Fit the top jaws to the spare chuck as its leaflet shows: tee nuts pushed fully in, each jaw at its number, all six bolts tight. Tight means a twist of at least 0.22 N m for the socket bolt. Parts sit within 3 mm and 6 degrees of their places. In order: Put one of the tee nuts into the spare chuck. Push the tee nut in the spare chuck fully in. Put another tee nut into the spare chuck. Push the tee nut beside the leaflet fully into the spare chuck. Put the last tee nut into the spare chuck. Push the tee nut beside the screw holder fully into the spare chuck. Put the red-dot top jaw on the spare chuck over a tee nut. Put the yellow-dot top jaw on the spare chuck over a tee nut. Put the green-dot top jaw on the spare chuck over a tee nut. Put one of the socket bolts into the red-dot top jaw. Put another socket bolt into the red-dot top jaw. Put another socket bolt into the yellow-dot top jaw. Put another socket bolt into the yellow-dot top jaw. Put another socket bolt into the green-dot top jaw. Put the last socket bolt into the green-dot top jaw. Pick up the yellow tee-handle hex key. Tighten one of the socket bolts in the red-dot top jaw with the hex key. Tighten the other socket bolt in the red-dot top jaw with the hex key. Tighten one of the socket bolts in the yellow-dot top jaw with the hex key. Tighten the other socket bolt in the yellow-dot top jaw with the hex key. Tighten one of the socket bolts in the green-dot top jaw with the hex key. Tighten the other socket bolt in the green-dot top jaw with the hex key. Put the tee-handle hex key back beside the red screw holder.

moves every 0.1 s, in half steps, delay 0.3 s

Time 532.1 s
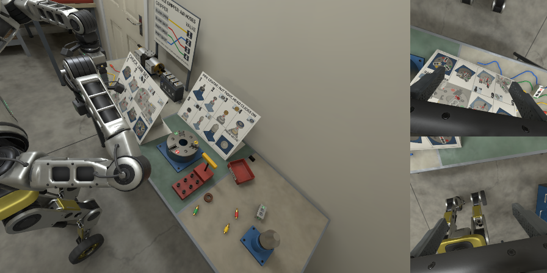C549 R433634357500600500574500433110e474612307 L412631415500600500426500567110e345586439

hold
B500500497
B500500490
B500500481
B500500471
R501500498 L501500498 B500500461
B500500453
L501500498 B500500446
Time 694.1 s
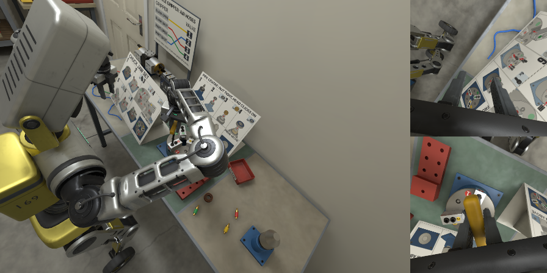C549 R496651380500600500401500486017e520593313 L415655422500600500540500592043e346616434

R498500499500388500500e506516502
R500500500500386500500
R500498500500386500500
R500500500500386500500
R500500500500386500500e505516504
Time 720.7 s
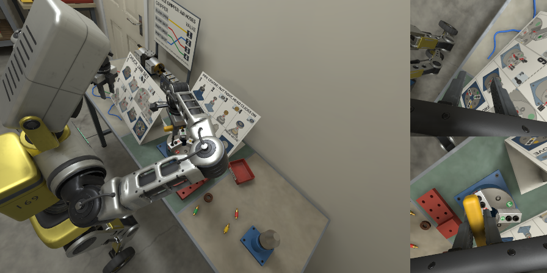C549 R496654380500600500459500591017e520592313 L415655422500600500540500592043e346616434

hold
R500490500500496500500
R500480500500490500500
R503474500500482500500
R507476501500470500500
R519478503500446500500
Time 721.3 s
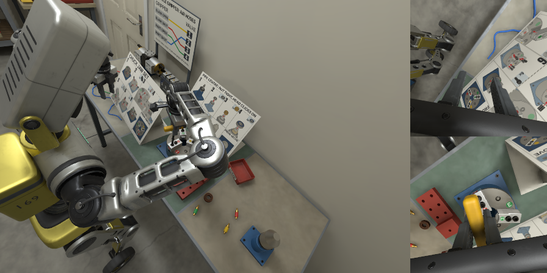C549 R496652380500600500455500589017e520592312 L415655422500600500540500592043e346616434

R527480505500420500500
R532480506500404500500
R533480504500396500500
R536480504500392500500e506510500
R537478505500392500500
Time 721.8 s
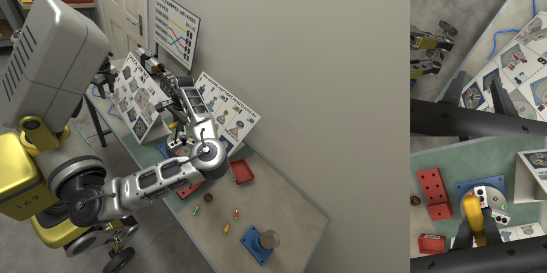C549 R501646381500600500412500548017e522595312 L415655422500600500540500592043e346616434

R535476506501392498500
R535480506501392498500
R533480504500390500500
R527484505498390499500
R522488505498392499500e498504506
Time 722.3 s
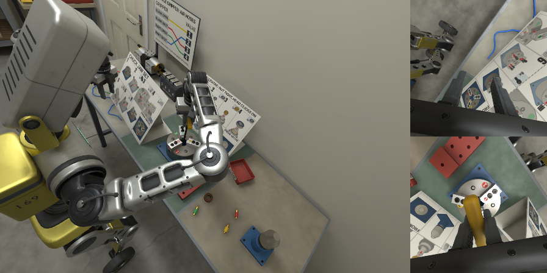C549 R510641382500600500409500458017e523598312 L415655422500600500540500592043e346616434

R515490504500392500500e499504504
R506496502500390500500e502508504
R497502503500390500500
R486510504500392500500
R475518502500394500500
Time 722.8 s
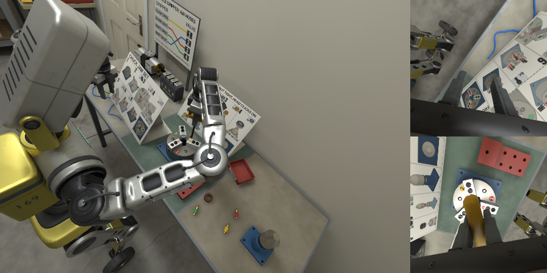C549 R516637383500600500491500400017e523601314 L415655422500600500540500592043e346616434

R462526499500398500500
R452532498500402500500
R449534498500406500500e502518507
R450534500500414500500e499514510
R462530499500436500500
